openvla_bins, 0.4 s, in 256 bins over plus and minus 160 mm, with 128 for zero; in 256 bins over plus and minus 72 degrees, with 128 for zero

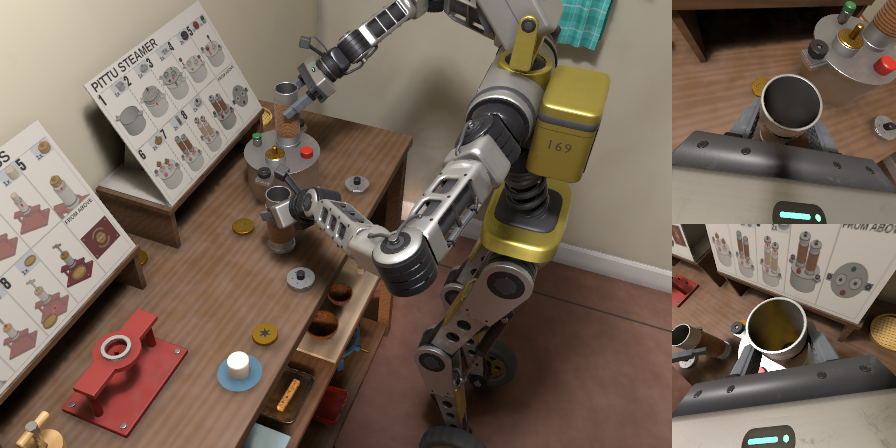R -119 -278 1552, -76 60 23, -30 -65 70, 57. L -126 -31 1438, -48 2 88, 80 -40 45, 58. Base. Camera 1051, 1 -74 -68

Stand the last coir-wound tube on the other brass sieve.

129 126 128 128 128 128 168 128 116 117 128 128 128 111 128 128 128
